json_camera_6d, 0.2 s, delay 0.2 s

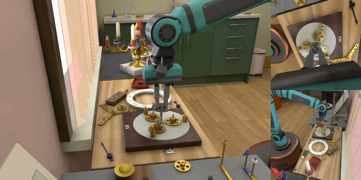R 82 40 710, 3 92 40, -99 7 -8, 16. Camera 417, -3 -92 -39
{"arm": {"position": [0.082, 0.040, 0.710], "rotation": [0.105, 0.390, -0.915, -0.994, 0.070, -0.085], "gripper": 0.016}}

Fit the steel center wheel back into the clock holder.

{"arm": {"position": [0.083, 0.056, 0.716], "rotation": [0.105, 0.390, -0.915, -0.994, 0.069, -0.085], "gripper": 0.000}}
